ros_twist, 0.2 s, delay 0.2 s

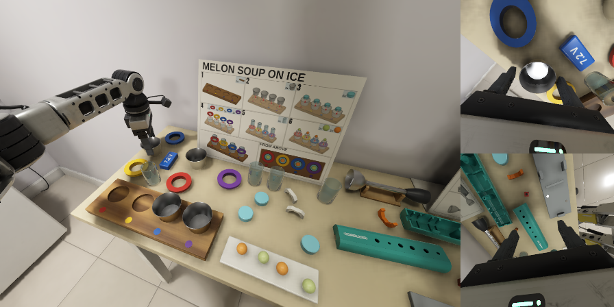R 293 -362 162, 0 0 -100, -96 27 0, 79. L 561 372 43, 0 0 -100, -91 -41 0, 83. Base. Head 10 42. Camera 122 15 441, 73 13 -67, 17 -98 0

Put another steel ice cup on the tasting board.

right_twist: {linear: {x: 0.000, y: 0.000, z: 0.000}, angular: {x: 0.00, y: 0.00, z: 0.00}}
right_gripper: {position: 0.079}
left_twist: {linear: {x: -0.001, y: 0.003, z: 0.001}, angular: {x: 0.00, y: 0.00, z: 0.00}}
left_gripper: {position: 0.061}
cmd_vel: {linear: {x: 0.000, y: 0.000}, angular: {z: 0.00}}
head: {pan: 0.00, tilt: 0.00}
